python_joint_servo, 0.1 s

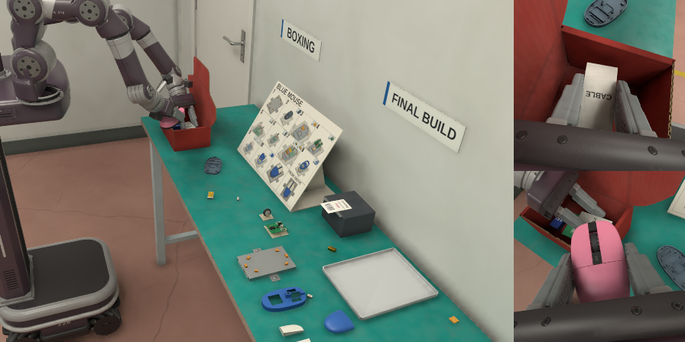R joints 16 5 74 84 107 42 23, 469 -156 967, 57 51 -65, 66 -75 -1, 61. L joints -10 67 26 55 76 47 46, 556 -62 869, 9 -74 -67, -99 -13 0, 39. Torso joints 782. Base. Camera 84 -1668 1698, 37 77 -52, 92 -40 6
right.servo_j([0.278, 0.089, 1.283, 1.463, 1.865, 0.740, 0.394])
right.gripper.move(0.061)
left.servo_j([-0.178, 1.163, 0.445, 0.952, 1.326, 0.821, 0.798])
left.gripper.move(0.039)
torso.move(0.782)
base.move(0.000, 0.000, 0.000)

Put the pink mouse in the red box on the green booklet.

right.servo_j([0.279, 0.088, 1.284, 1.464, 1.864, 0.741, 0.393])
right.gripper.move(0.059)
left.servo_j([-0.177, 1.265, 0.430, 0.878, 1.342, 0.816, 0.775])
left.gripper.move(0.036)
